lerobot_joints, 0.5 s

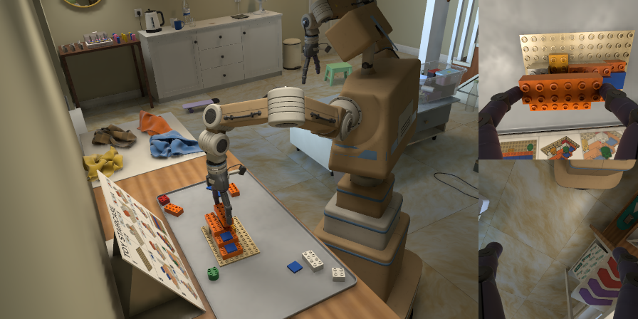R joints 154 22 -115 100 -84 53 69, 348 -213 272, 0 0 -100, 0 100 0, 126, tips 0 -74 146, 0 74 147. L joints 5 121 -17 99 -69 28 67, 263 595 102, 0 0 -100, -84 55 0, 89, tips 0 56 146, 0 -49 147. Torso joints 354. Base. Camera -360 1306 814, 53 -69 -50, -82 -57 -8
{"right_j1.pos": 153.9, "right_j2.pos": 22.0, "right_j3.pos": -115.0, "right_j4.pos": 100.1, "right_j5.pos": -83.7, "right_j6.pos": 53.1, "right_j7.pos": 68.6, "right_grip.pos": 100, "right_thumb_x.pos": 0.0, "right_thumb_y.pos": -74.4, "right_thumb_z.pos": 146.1, "right_index_x.pos": 0.0, "right_index_y.pos": 73.7, "right_index_z.pos": 146.7, "left_j1.pos": 4.8, "left_j2.pos": 121.4, "left_j3.pos": -16.7, "left_j4.pos": 99.2, "left_j5.pos": -68.6, "left_j6.pos": 28.2, "left_j7.pos": 66.8, "left_grip.pos": 70, "left_thumb_x.pos": 0.0, "left_thumb_y.pos": 56.3, "left_thumb_z.pos": 146.0, "left_index_x.pos": 0.0, "left_index_y.pos": -49.1, "left_index_z.pos": 146.7, "t1.pos": 353.6, "forward.pos": 0.0, "left.pos": 0.0, "turn_left.pos": 0.0}

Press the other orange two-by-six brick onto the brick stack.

{"right_j1.pos": 153.9, "right_j2.pos": 22.0, "right_j3.pos": -114.9, "right_j4.pos": 100.1, "right_j5.pos": -83.7, "right_j6.pos": 53.1, "right_j7.pos": 68.7, "right_grip.pos": 100, "right_thumb_x.pos": 0.0, "right_thumb_y.pos": -74.4, "right_thumb_z.pos": 146.1, "right_index_x.pos": 0.0, "right_index_y.pos": 73.6, "right_index_z.pos": 146.8, "left_j1.pos": 3.5, "left_j2.pos": 120.6, "left_j3.pos": -15.9, "left_j4.pos": 99.5, "left_j5.pos": -68.0, "left_j6.pos": 27.2, "left_j7.pos": 67.6, "left_grip.pos": 59, "left_thumb_x.pos": 0.0, "left_thumb_y.pos": 27.2, "left_thumb_z.pos": 144.0, "left_index_x.pos": 0.0, "left_index_y.pos": -8.2, "left_index_z.pos": 138.7, "t1.pos": 353.6, "forward.pos": 0.2, "left.pos": -0.1, "turn_left.pos": 0.0}
